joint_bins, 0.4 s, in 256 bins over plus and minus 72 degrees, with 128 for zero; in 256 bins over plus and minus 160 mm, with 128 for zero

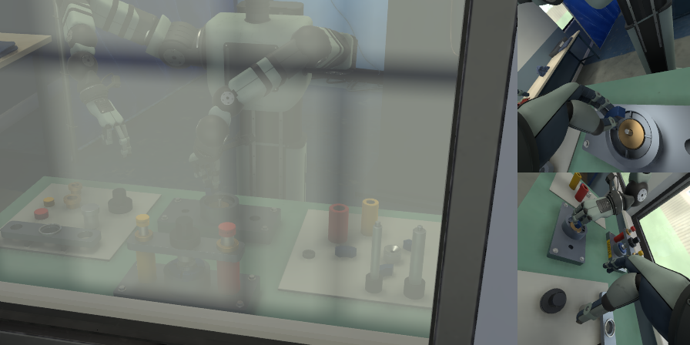R joints 155 59 23 117 32 -23 -84, 449 -253 173, 0 0 -100, 59 80 0, 81, tips 13 -11 103, 20 89 104, 5 90 105, -8 34 55. L joints 112 0 48 73 27 -67 -125, 433 -25 96, -12 12 -99, 72 69 -1, 10, tips 13 -24 104, 20 -47 106, 5 -47 105, -8 -35 47. Torso joints 736. Base. Camera 1944 450 844, -88 -21 -42, -23 97 -1

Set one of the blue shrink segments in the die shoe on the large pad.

128 128 128 128 128 128 128 255 128 128 128 128 128 128 128 128 128 128 128 128 127 129 128 127 127 126 127 0 128 128 128 128 128 128 128 128 128 128 128 128 128 128 128 128
